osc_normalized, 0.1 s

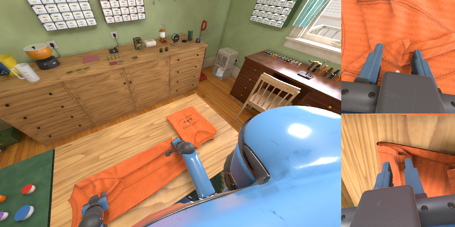R 436 -249 44, 59 0 -80, -79 -18 -58, 24. L 360 246 50, 61 12 -79, -2 -99 -16, 49. Base. Head -29 49. Camera 92 -36 826, 58 -32 -75, -48 -88 0

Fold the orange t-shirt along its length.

[-0.017, -0.001, 0.020, -0.010, 0.030, 0.000, 0.50, 0.006, -0.012, 0.024, -0.019, 0.019, 0.003, -0.13, 0.000, 0.000, 0.000, 0.000, 0.000]
